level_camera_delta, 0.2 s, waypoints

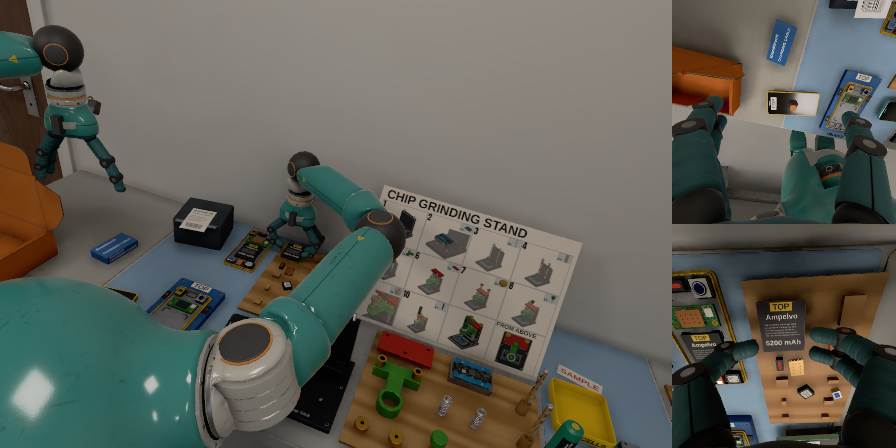R -6 656 874, 0 100 0, 96 0 -29, 51, tips 0 -34 131, 12 33 132, -12 33 132. L -424 445 742, 0 100 0, 99 0 -14, 126, tips 0 75 145, 12 -74 147, -12 -74 147. Base. Camera 687, 8 54 84, 99 -16 0

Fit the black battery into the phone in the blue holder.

R499508499501500500499t500500501i500500500m500500500
